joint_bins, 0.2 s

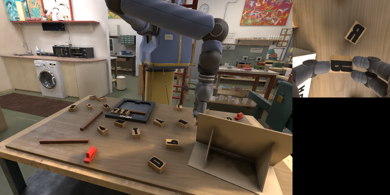R joints 97 28 -112 88 -71 6 1, 846 -158 955, 1 0 -100, -85 52 -1, 39, tips 0 -32 159, 15 30 160, -15 30 160. Torso joints 795. Base. Camera 1318 -523 1266, -90 23 -36, 24 97 3

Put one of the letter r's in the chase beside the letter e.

129 146 125 148 130 121 127 41 128 129 128 128 127 128 128 127 128 135 128 128 128
